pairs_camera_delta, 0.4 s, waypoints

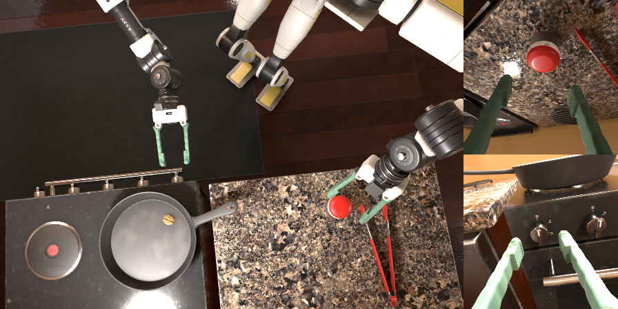R -173 17 1194, 10 99 -2, -99 10 -2, 55. L 298 126 998, -30 54 79, 78 62 -12, 85. Camera 2043, -1 -19 -98

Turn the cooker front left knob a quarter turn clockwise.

R: position x=+9 y=+57 z=-1 rotation rx=+0.2 ry=+0.0 rz=+0.1 | L: position x=+0 y=+1 z=+0
